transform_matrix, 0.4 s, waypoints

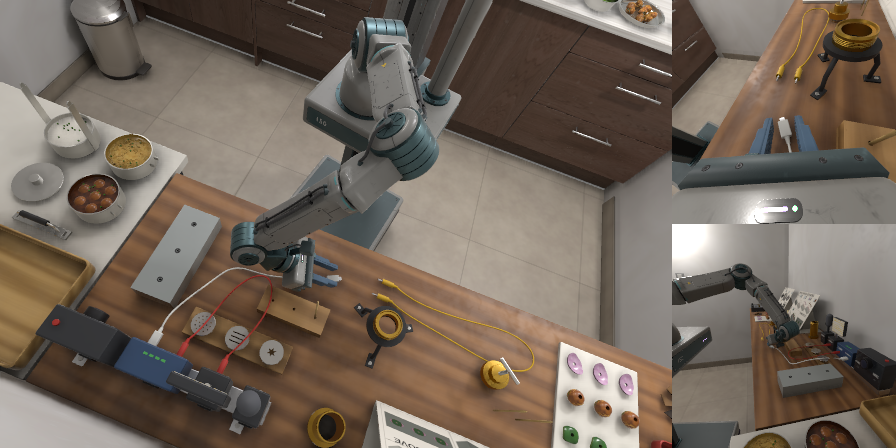R 512 181 30, -39 71 -59, 88 48 0, 30. Base. Camera 842 254 881, -46 -14 -88, -51 85 14
matrix: -0.280 0.879 -0.386 0.512 0.515 0.477 0.712 0.181 0.810 0.001 -0.587 0.030; gripper: 0.030
base: 0.000 0.000 0.000

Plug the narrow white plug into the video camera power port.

matrix: -0.273 0.883 -0.381 0.512 0.516 0.469 0.717 0.183 0.812 -0.001 -0.584 0.013
